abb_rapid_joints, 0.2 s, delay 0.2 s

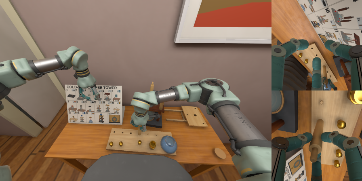R joints 90 15 -100 114 -131 98 100, 414 -7 131, 11 0 -99, -87 49 -9, 19, tips 0 -18 146, 15 9 146, -15 8 147. L joints 106 48 -100 95 -115 111 11, 518 289 268, 0 0 -100, 100 2 0, 36, tips 0 26 147, 23 -13 147, -23 -13 147. Torso joints 358. Base. Camera 113 5 645, 78 3 -62, 4 -100 0
T_ROB_R: MoveAbsJ [89.9,15.1,-100.4,114.5,-130.7,97.8,100.1], vmax, fine, tool0;
T_ROB_R: g_MoveTo 19.3;
T_ROB_R: Set_thumb [0.0,-17.9,146.2];
T_ROB_R: Set_index [15.4,8.6,146.3];
T_ROB_R: Set_middle [-15.2,8.4,146.5];
T_ROB_L: MoveAbsJ [106.4,48.0,-99.6,94.7,-115.3,111.4,10.7], vmax, fine, tool0;
T_ROB_L: g_MoveTo 35.8;
T_ROB_L: Set_thumb [0.0,25.5,146.9];
T_ROB_L: Set_index [22.6,-12.7,146.8];
T_ROB_L: Set_middle [-22.7,-13.1,146.8];
Set_torso [358.5];
Set_base [0.0,0.0,0.0];

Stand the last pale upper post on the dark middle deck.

T_ROB_R: g_MoveTo 0.9;
T_ROB_R: Set_thumb [0.0,4.8,134.5];
T_ROB_R: Set_index [-10.8,-6.6,128.4];
T_ROB_R: Set_middle [11.2,-6.8,127.7];
T_ROB_L: g_MoveTo 35.4;
T_ROB_L: Set_index [22.6,-12.6,146.8];
T_ROB_L: Set_middle [-22.6,-13.0,146.9];
Set_base [0.2,0.1,0.0];
